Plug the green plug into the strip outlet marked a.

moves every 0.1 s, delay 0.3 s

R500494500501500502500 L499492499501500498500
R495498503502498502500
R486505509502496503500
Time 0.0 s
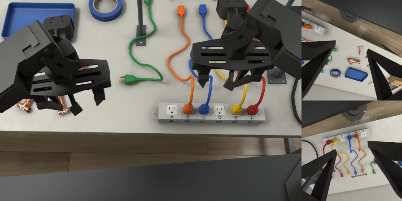C568 R535643320501600499400501492066 L462640306499600500400499492066

R473516517504491505500
R460527525505486507500
R453532529506482508500
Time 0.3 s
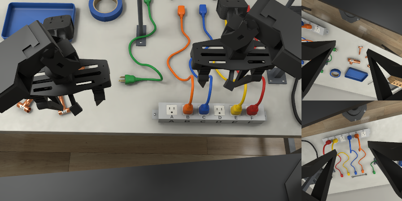C568 R535643321500600500400500491066 L462640306499600500400499492066

R451534531507480509497
R453532529508479510500
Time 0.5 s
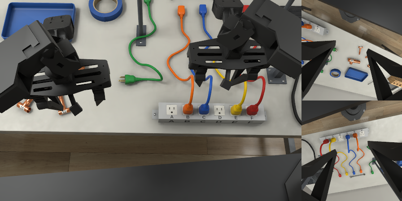C568 R531646323499600501401499487066 L462640306499600500400499492066

R457529527508478510496
R461526524508478510500
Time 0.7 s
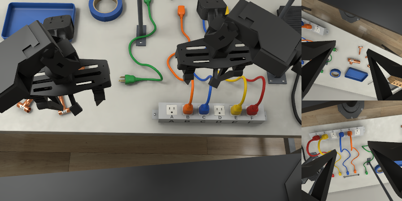C568 R524652327495600504403496476066 L462640306499600500400499492066

R465523522508478510500
R468521521508478511500
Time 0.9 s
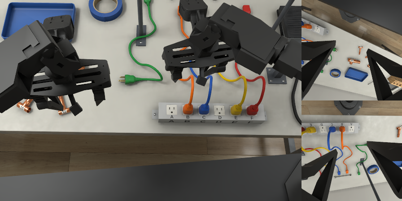C568 R517658332490599506407493465062 L462640306499600500400499492066

R470520520507478511500
R472520519507478511500
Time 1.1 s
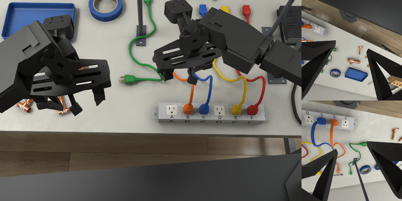C568 R512662335485598508412490453062 L462640306499600500400499492066

R474520518507479510497
R475518517507479510500
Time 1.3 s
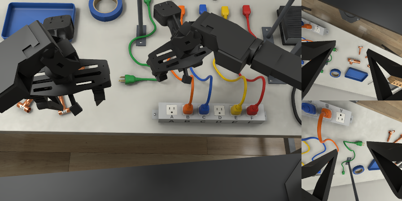C568 R507666338478597510420488442062 L462640306499600500400499492066

R477518516507479510500
R478516515507479510500
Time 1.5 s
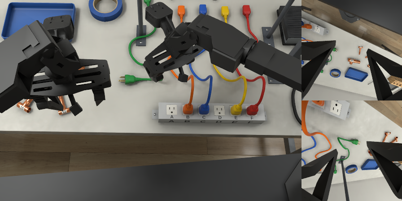C568 R503670340472596510429486431062 L462640306499600500400499492066

R478515515508479511500
R479514515508479511500
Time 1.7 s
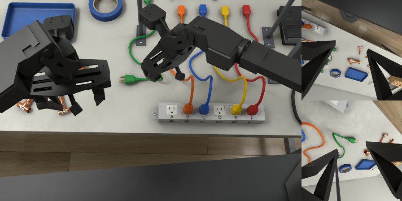C568 R499674342467594509438486423059 L462640306499600500400499492066

R480513514508479511497
R481513513507479511500
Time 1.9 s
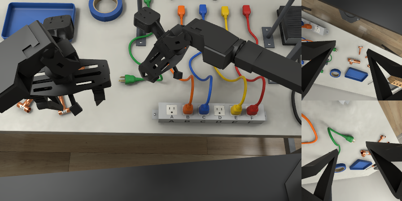C568 R496678344462592508449486415059 L462640306499600500400499492066

R482513512507479511500
R483513512507479511500
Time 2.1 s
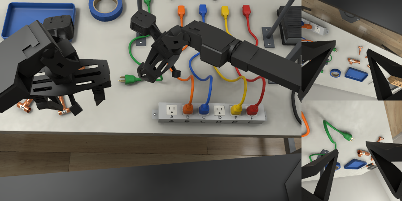C568 R493681346457590506461488409058 L462640306499600500400499492066

R484514511507480511500
R486514510507481510500
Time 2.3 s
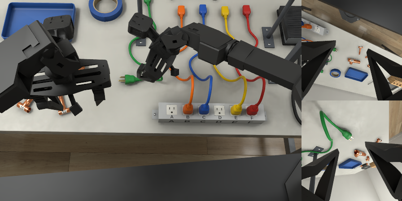C568 R491684347452588504473489404056 L462640306499600500400499492066

R487513509506483509497
R489511508505486508500
